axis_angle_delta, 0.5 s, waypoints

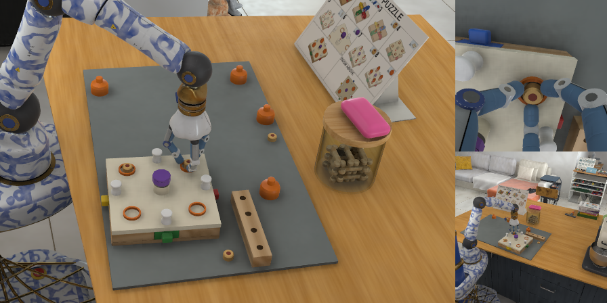R 415 -221 76, 0 2 -100, 86 -51 0, 23, tips 0 -18 147, 18 10 147, -17 10 146. Base. Camera 13 -1401 1152, 30 71 -64, 94 -32 9

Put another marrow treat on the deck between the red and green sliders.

position: 2.0 0.8 2.0; rotation: -1.00 0.06 -0.05 0.7; gripper: 4.7; thumb: 0.0 -1.4 0.0; index: 1.0 0.5 0.0; middle: -1.0 0.6 0.0
base: 0.0 0.0 0.0
